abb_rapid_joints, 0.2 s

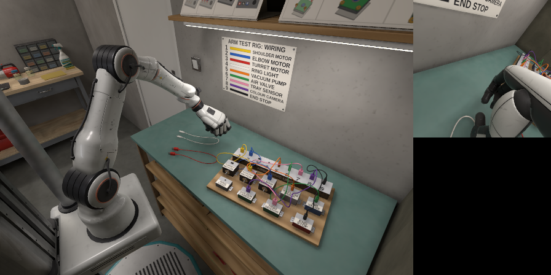R joints -33 32 99 -66 58 108, 656 240 70, 12 11 -99, 60 -80 -1, 11, tips 24 44 155, 25 90 157, 8 61 106, -14 57 94, -30 56 84. Torso joints 579. Base. Camera 162 -526 731, 39 70 -60, 85 -53 -7
MoveAbsJ [-33.3,32.4,98.6,-65.6,58.0,108.1], vmax, fine, tool0;
g_MoveTo 10.7;
Set_thumb [24.5,43.7,154.5];
Set_index [24.7,90.0,156.8];
Set_middle [8.5,61.4,105.5];
Set_ring [-14.0,56.7,93.8];
Set_little [-30.5,55.9,84.3];
Set_torso [578.8];
Set_base [0.0,0.0,0.0];

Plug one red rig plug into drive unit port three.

MoveAbsJ [-32.2,32.0,97.6,-59.8,57.4,98.7], vmax, fine, tool0;
g_MoveTo 6.9;
Set_thumb [24.5,46.1,154.0];
Set_index [24.7,87.5,156.3];
Set_middle [8.5,61.9,105.0];
Set_ring [-14.1,57.6,93.2];
Set_little [-30.0,56.0,83.9];
Set_base [0.1,-0.1,0.0];
